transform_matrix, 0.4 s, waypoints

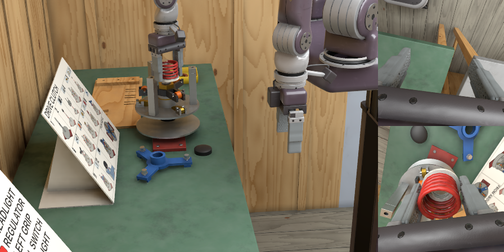R 465 -146 238, 0 1 -100, 84 54 0, 59. L 230 330 250, 0 0 -100, 0 100 0, 94. Base. Camera 539 1545 856, -7 -90 -42, -100 9 -3
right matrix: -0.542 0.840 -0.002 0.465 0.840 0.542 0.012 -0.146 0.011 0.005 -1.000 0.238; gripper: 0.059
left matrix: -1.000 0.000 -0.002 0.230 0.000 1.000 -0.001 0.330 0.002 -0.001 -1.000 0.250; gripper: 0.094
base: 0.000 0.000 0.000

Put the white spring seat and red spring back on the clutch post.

right matrix: -0.475 0.880 -0.003 0.468 0.880 0.475 0.001 -0.244 0.002 -0.002 -1.000 0.274; gripper: 0.049
left matrix: -1.000 0.000 -0.003 0.230 0.000 1.000 0.002 0.329 0.003 0.002 -1.000 0.250
